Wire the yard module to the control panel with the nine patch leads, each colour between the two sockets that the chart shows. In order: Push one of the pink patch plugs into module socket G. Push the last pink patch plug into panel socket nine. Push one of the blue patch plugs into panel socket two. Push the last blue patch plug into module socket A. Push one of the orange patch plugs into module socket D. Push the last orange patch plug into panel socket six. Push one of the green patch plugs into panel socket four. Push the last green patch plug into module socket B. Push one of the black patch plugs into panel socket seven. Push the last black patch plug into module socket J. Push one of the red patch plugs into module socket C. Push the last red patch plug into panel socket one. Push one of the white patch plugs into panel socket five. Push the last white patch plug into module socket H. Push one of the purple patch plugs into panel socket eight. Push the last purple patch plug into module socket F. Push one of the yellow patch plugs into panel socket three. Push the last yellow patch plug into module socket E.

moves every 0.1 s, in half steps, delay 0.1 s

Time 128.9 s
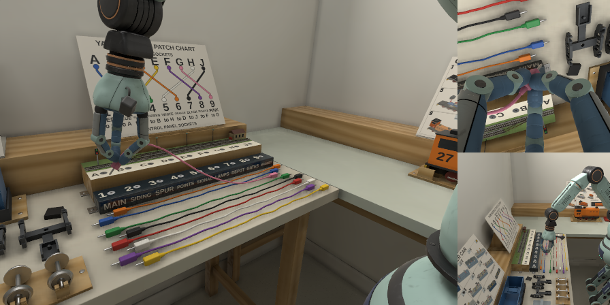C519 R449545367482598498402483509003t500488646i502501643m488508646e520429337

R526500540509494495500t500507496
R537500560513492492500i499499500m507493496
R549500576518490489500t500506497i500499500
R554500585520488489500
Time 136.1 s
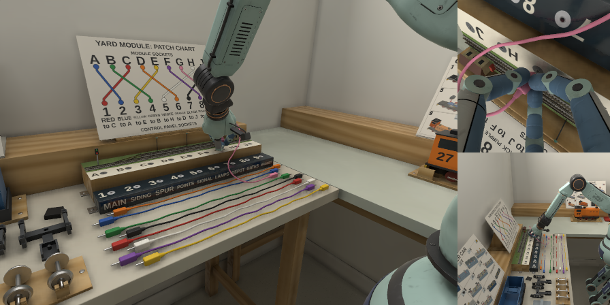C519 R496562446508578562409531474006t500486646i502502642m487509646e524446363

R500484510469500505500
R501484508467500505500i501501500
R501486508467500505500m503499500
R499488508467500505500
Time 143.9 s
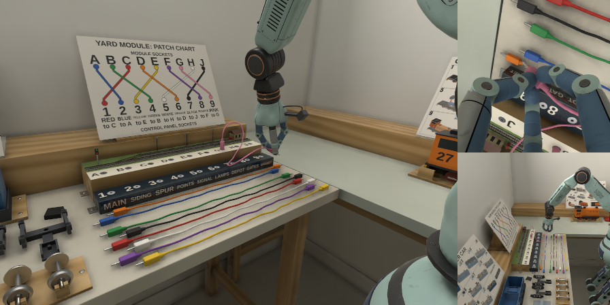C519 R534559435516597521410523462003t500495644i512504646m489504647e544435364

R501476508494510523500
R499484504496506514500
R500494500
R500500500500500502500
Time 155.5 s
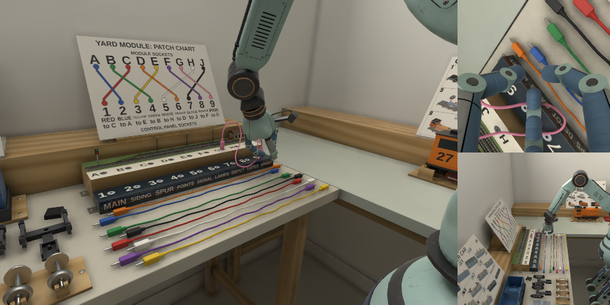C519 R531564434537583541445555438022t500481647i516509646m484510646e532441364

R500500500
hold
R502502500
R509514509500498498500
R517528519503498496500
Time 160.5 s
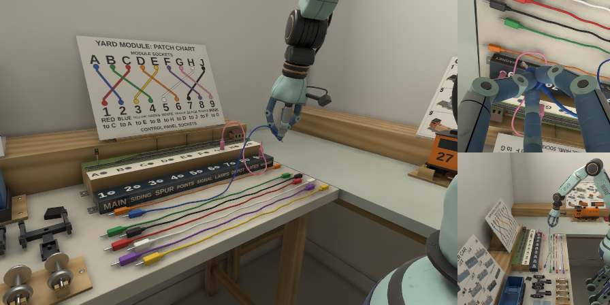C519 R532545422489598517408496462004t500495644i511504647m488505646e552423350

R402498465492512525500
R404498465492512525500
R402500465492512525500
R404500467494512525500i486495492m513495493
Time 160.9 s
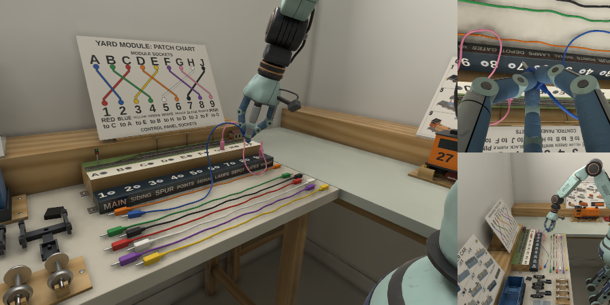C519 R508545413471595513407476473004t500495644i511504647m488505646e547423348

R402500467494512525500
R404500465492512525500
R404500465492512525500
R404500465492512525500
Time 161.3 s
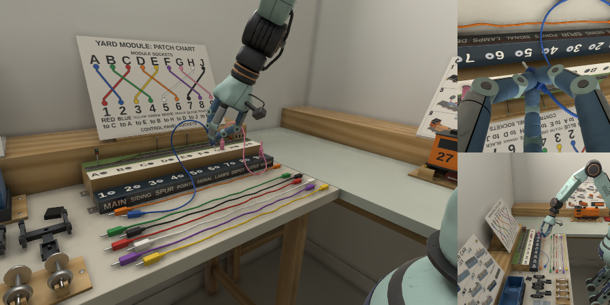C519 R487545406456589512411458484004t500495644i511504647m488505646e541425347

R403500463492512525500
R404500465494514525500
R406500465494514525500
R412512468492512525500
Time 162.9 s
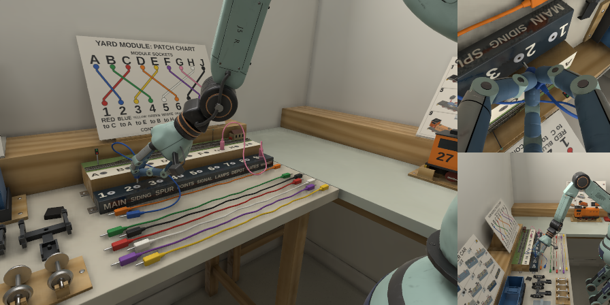C519 R451563393430570514430429506003t500495644i511504647m488505646e522441357

R498508502
R497506504
R495504505
R495504503
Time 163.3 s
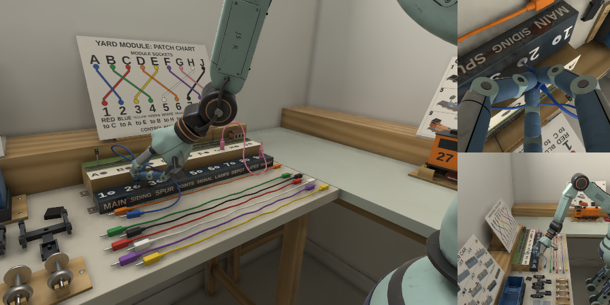C519 R450565393430570514430429506003t500495644i511504647m488505646e521443358

R498504502
R500506502
R500508500
R500510500
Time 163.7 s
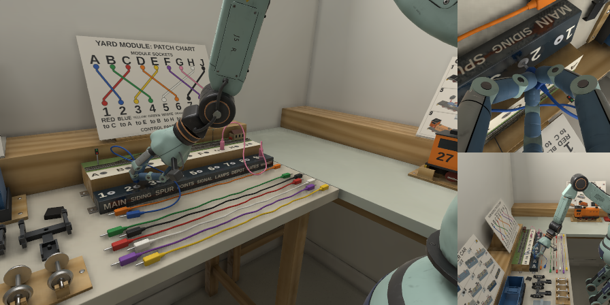C519 R450566394430570514430428506003t500495644i511504647m488505646e520444359

R498512500
hold
hold
hold
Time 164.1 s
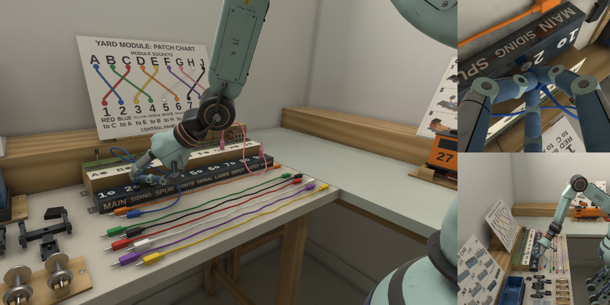C519 R450568394430570514430428506003t500496643i511504646m488505646e519445359

R500502500t500503499i490496495m510495495
R500500500498500498500t500501500i496499499m503498499
R496496499494500485500t500499500i501501500m499501500
R492492499492500472500t500497500i503502500m497502500
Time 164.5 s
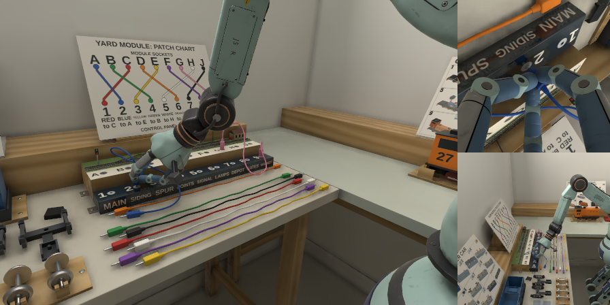C519 R450568394430570514430429506004t500496644i512505647m488505646e520445359

R492490499494500471500t500495500i504502500m497503500
R494490501496500475500i503502500
R494490501495502477500
R496492501495502477500t500496501i500501500
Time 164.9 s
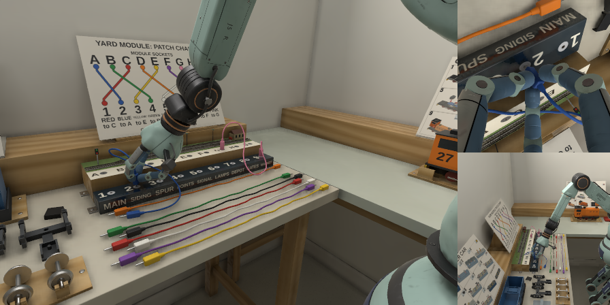C519 R449566393447584510416446509013t500491644i516507647m485508647e519441354

R494492501495500479500t500495502m501500500
R496494501495500479500t500495502
R496494501494502475500t500496502i499501500m501500500
R494492501493502469500t500497501
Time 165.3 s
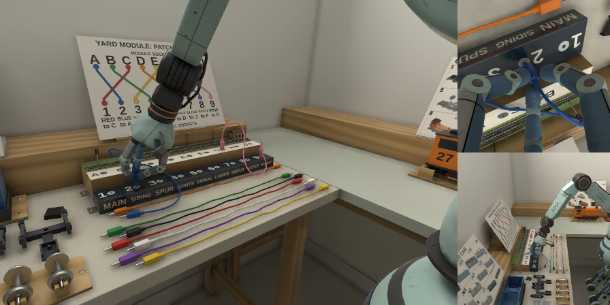C519 R448565394459591507410458511016t500486645i515508647m485508647e517441353

R493492503493502465500m500501500
R493490503493502465500t500502500i497499499m502499500
R496494501493502465500t500505500i495497500m504498500
R496496501493500465500m504498500
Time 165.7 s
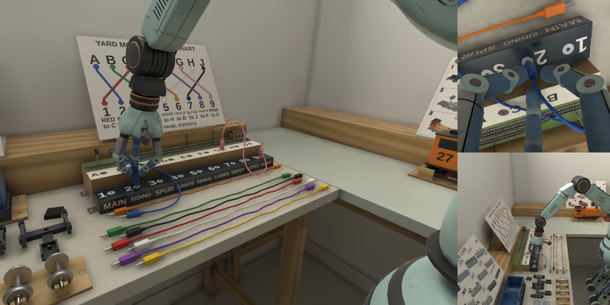C519 R447562394486599502402486514015t500485646i514508647m486508647e510447352

R498500502496500475500t500501500i499499500m501500500
Rt500504498i494497497m506497497
R500504500t500501500i497499499m502499499
R500508498t500506498i492495496m507496497
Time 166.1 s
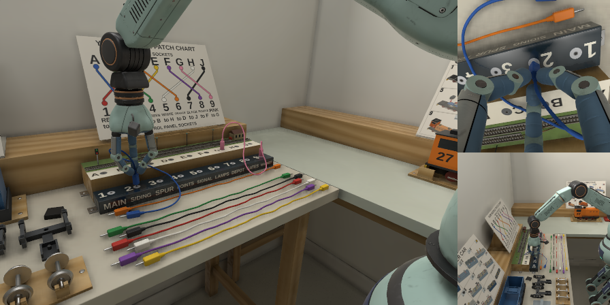C519 R447563394500600500401500514007t500489646i510506646m489506646e507452353

R500514498t500509496i488493493m511493494
R500518500t500511494i486492491m514492491
R500522500t500510495i488493493m512493493
R502524498t500509495
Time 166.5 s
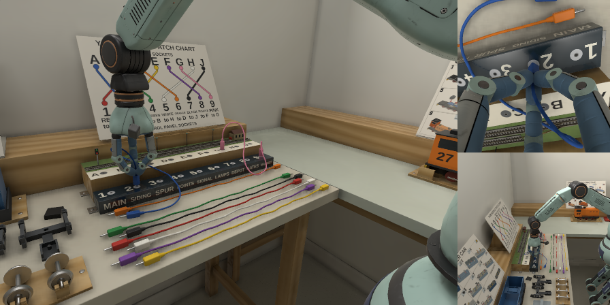C519 R447564394500600500401500514001t500491645i506504644m492505645e506453353

R502524498
R502520498
R502522500
hold
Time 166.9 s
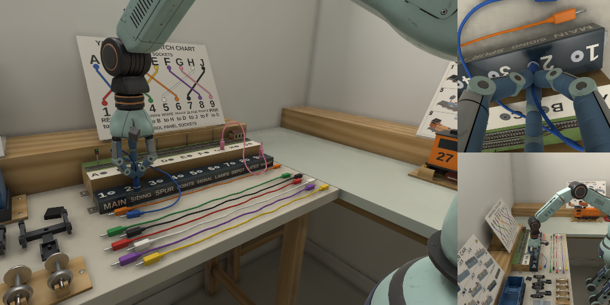C519 R447565394499600500401499514001t500491645i506504644m493504644e506453353

Rt500510495i487492492m513493492
hold
R502520498
R502514498t500507496i490494494m510494494
R502502500t500499499i499499499m502499499
R502494500t500492501i507504502m493503502
R502486498t500491502i509505502m491505502
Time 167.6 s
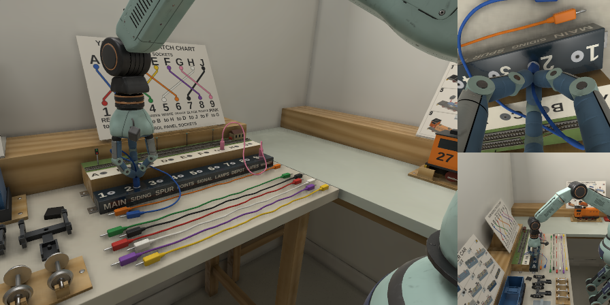C519 R447565394500600500401500514003t500490645i507504645m492505645e506453353

R502464498498502502500t500492502i510506502m491505502
R503442496497504504500i505503501m496503501
R507430493495506509500t500499500m499501500
R514430488490508515500
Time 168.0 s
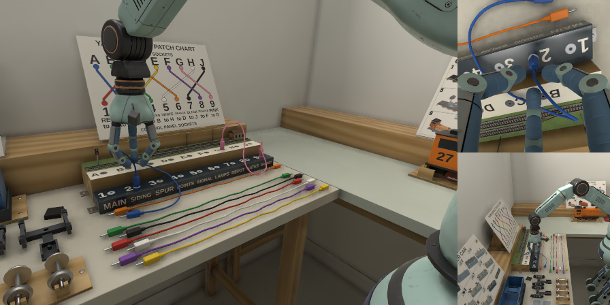C519 R447555393498600499401498516022t500481647i516509647m484510647e509448352

R524458486485512518500
R531502483481516521500
R533532481478518525500
R534542479476518525500
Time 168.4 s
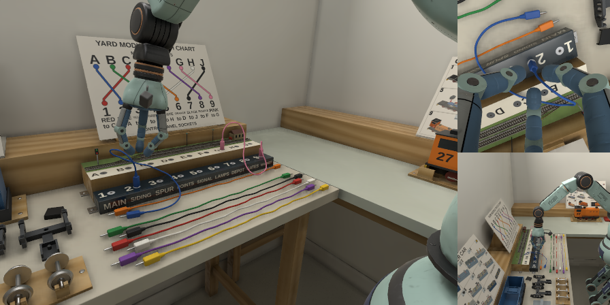C519 R453551389480597486406484529021t500482647i516509647m484509646e519439352

R534542479476520525500
R533540483478520525500
R533538483480518525500
R529536482480518523500
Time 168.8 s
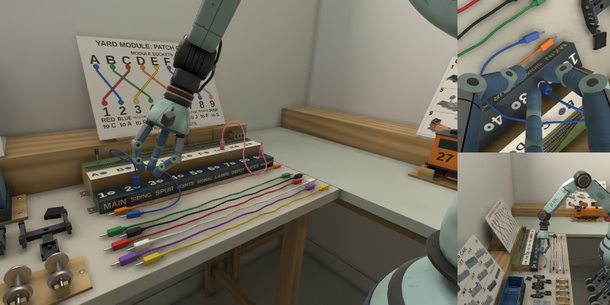C519 R459559385462589476414475544021t500482647i516509647m484509646e523439356

R524532486481516521500
R520524491485512518500
R511514494492508511500
R505506497
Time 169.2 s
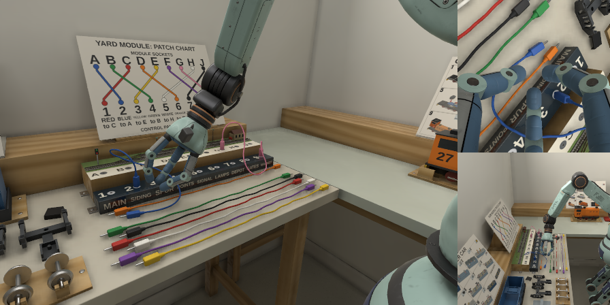C519 R464565382446579471424469557021t500482647i516509647m484509646e526442362

hold
hold
R485512492498502500500
R469524481498506500500
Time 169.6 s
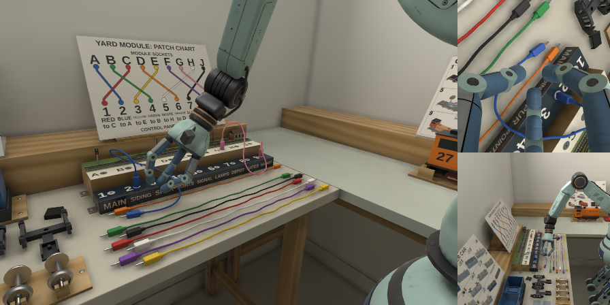C519 R463566381446579470424469558021t500482647i516509647m484509646e525443362

R455534475500508500500
R452538470500508500500
R463534478500508500500
R478528486500506500500
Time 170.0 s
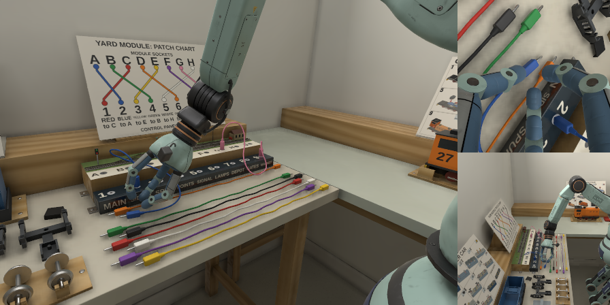C519 R454573376445579473427470562021t500482647i516509647m484509646e520447362

R489524494
R496524497
R500516500
R500510500t500505500i495497500m504498500
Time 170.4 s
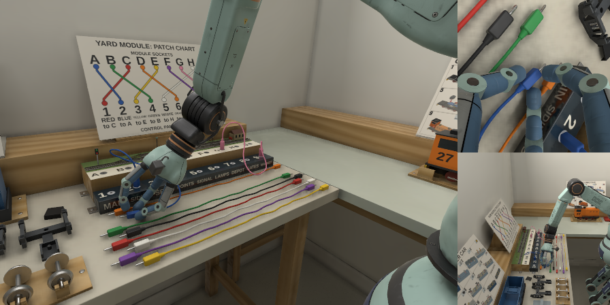C519 R452578375444579474428470563020t500483646i516509647m484509646e516451363

hold
R500508502t500503501i495497500
Rt500497501i495497500m498499500
Ri495497500
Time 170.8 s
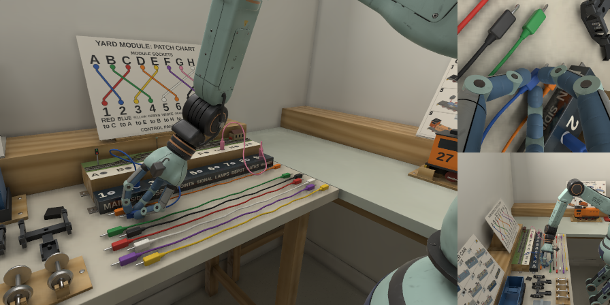C519 R453578375444579474428470563011t500488646i512507647m488509647e516452363

Ri495497500
Rt500501500i496498498m503497499
Rt500505498i492496495m507495497
hold
R498504500i492496495
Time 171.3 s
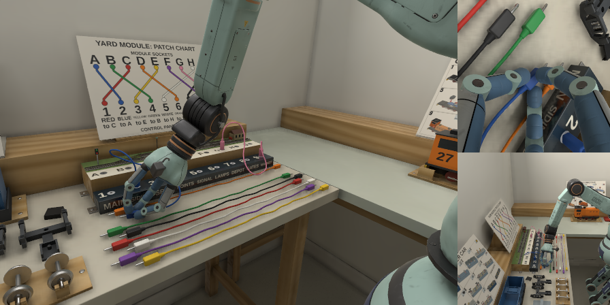C519 R452578375444578474428470563010t500488645i511505647m488508646e516452363

R500490500
R500474500m506495497
R500464498502498498500t500506498i497499499m507494496
R500466498507496497500t500507497m509493495
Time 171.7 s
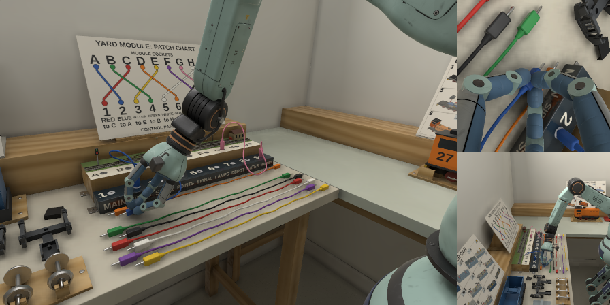C519 R452574375444579474428470562005t500488646i505502644m488508646e518448361

R498470498512490490500t500508496m509492494
R496470497519484485500i499499499m509491494
R496466497523482481500
R497464495525482480500
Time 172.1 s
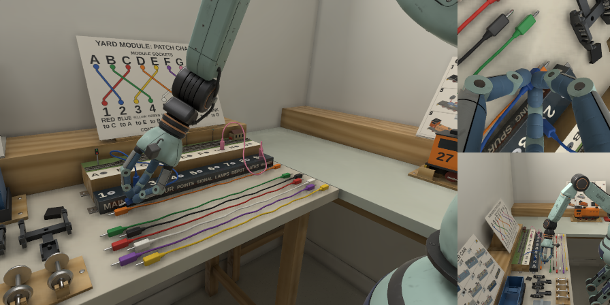C519 R452568374453586479421470553005t500488645i505503644m489509646e518443356

R494462497527482480500m509490493
R494462497527482480500t499509496i497498499m510489493
R494462497525482480500t499510494i496497498m512488491
R494464497523482481500t499511494m512487491
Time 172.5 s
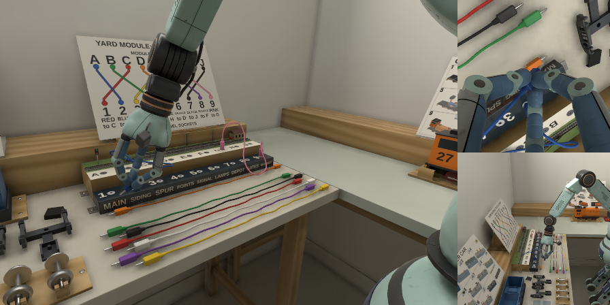C519 R452560374468594491410473535005t500488645i505503644m489508646e519436347

R496472497521484483500t499511494
R498478500516488486500t499511494i497497498
R498488500509494493500t499508496i501500501m508489494
Rt499507496
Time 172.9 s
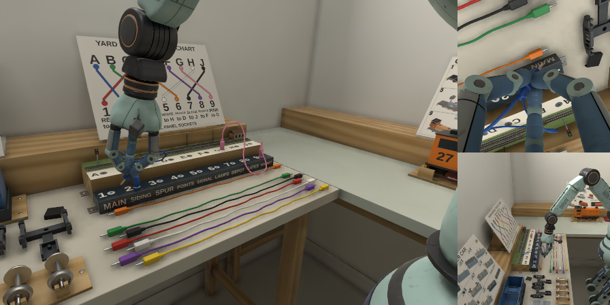C519 R451554374479598502405479522004t500489645i504502644m489508645e519433341

Rt499509496
Rt499509495
hold
hold
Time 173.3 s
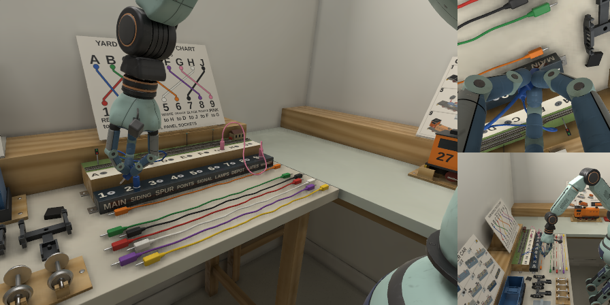C519 R451554374479598502405479521005t500488645i505503645m488508646e519432341

hold
R502502498
hold
hold
hold
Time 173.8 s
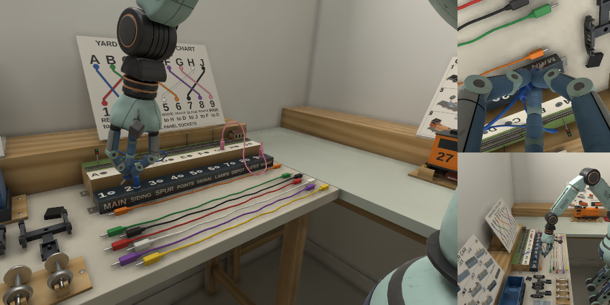C519 R451554374479598502405479521005t500488645i505503645m488508646e519432341

R491490505507496495500t499507497i501500500m508490494
R484478510514492490500
R478468513518486487500
R473462516523484483500t499508496m507490495
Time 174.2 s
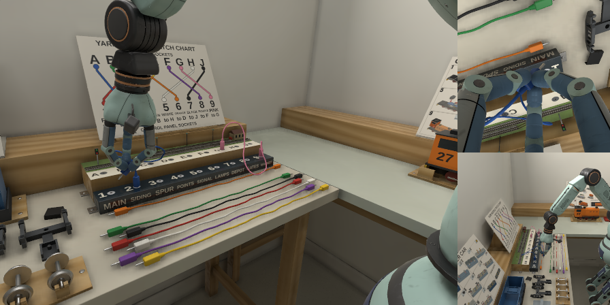C519 R449551375484598508403482516006t500488646i506503645m488508646e518432340

R468462521527482482500t499508496
R468466521527482482500t499509496m508490494
R466472523527482482500i492496495m510490493
R466480523527482482500t499510495i494497496m510489493
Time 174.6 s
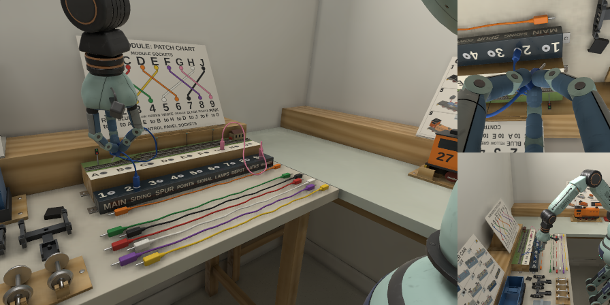C519 R442542381495596528400496498005t500488646i505502644m488508646e512435336

R466490523527482482500t499509495
R464494523527482482500t499509495i498499499
R464498525527482480500t499509495
R464504525527482482500
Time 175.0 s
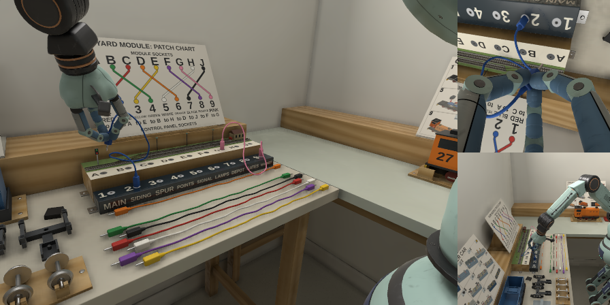C519 R435540386503590544401510486004t500488646i503502643m488508646e506439335

R466514523527482482500
R471528520527482484500
R479550515520486487500t499509495i499499500
R489566508513490492500
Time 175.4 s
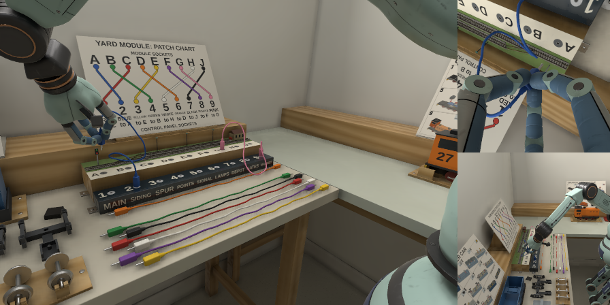C519 R429545391507579561406526477004t500488645i503502643m488508646e497449333

R495560503
R498542500504498499500t499508496i501500501m508490494
R500522500502500500500t499506497i502501501m507491495
R500508500t499507497
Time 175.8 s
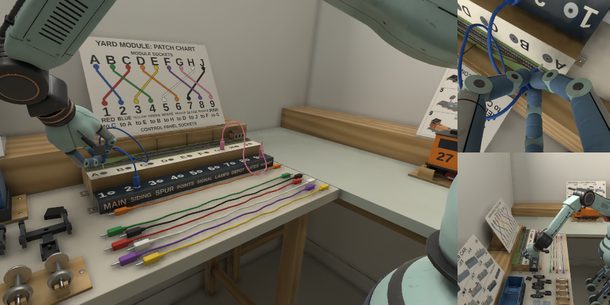C519 R428556392507576565408530475004t500488645i504502644m488508646e492457334

hold
hold
Rt500504498i503501501m503495497
hold
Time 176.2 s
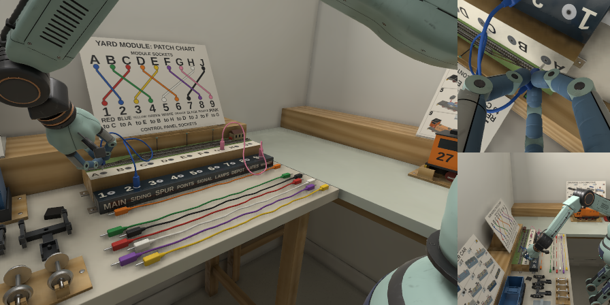C519 R428556392507576565408530475005t500488646i505503644m488508646e491458334

Ri498500499m504495497
hold
hold
R498502500505500497500
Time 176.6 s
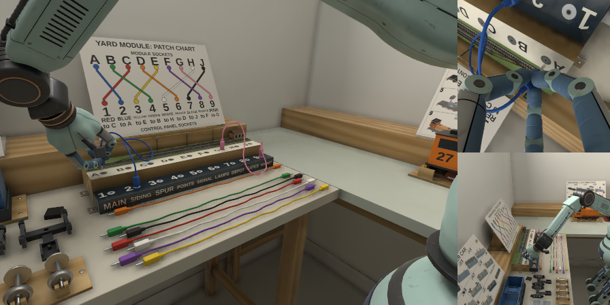C519 R428556392507576565408530475006t500488646i505503644m487508646e491458334

R498506498509500493500i501500501m504494498
R499508496509500491500
R500508498509500493500
R500508502507500495500i499499499m505495497
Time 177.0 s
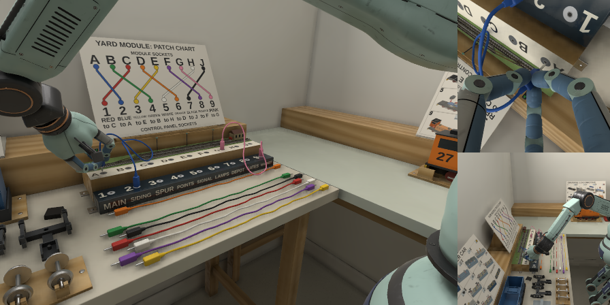C519 R427557392510572569409535477006t500488646i506503645m487508646e489460333

R497506504
R497506504500500500500
R499504506i500501500
R499504504
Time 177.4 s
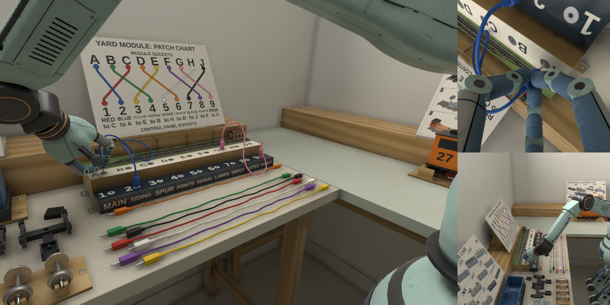C519 R427559393511570570410537478006t500488646i505503644m488508646e488463333

R499506504
R500508502i499499499
R500508502
R500510502i500499500
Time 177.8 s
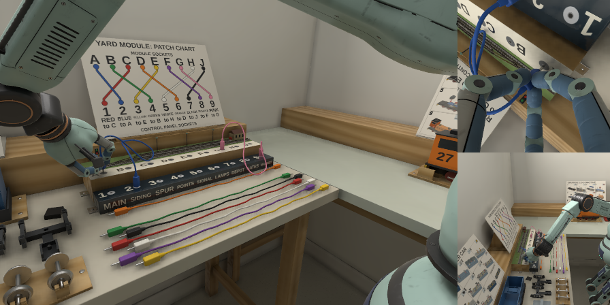C519 R427560393511570570410537478006t500488646i505503644m488508646e488464333

R502510502t500505497i499499499m506494496
R502508500t500507497i497499499m507494496
Rt500508496i496498498m508493495
R500506502t499509496i495497497m510493495
